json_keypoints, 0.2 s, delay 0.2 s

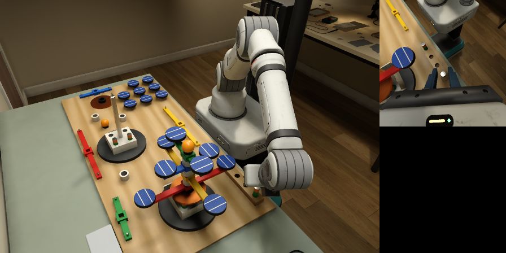R 306 457 939, -29 -51 -81, -86 50 0, 26. Camera 708 792 1508, -39 -67 -63, -87 50 0
{"arm": {"points": [341.4, 518.7, 1036.3, 326.0, 445.9, 939.4, 286.5, 468.8, 939.2]}}

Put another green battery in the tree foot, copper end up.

{"arm": {"points": [342.4, 518.4, 1007.4, 327.0, 445.7, 910.4, 287.5, 468.6, 910.3]}}
